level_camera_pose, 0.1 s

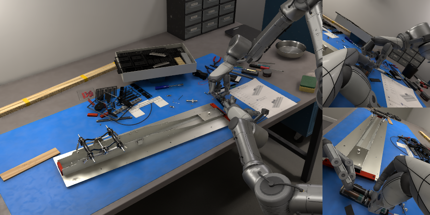R 234 921 1386, 9 97 -23, -94 0 -35, 0, tips 18 41 122, 19 61 124, 7 47 80, -11 43 72. L 321 910 1305, 46 30 84, 84 17 -52, 104, tips 9 10 133, 25 -112 135, 6 -113 135, -11 -113 131. Camera 1696, -1 57 82, 100 2 0
R558730596509597477406500465000t500500500i500500500m500500500r500500500 L580727576546530584584517448104t500500500i500500500m500500500r500500500

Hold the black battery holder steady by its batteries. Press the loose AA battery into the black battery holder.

R559732597509597477406500465000t500500501i500499500 L580728576546530583584515448104r496503501
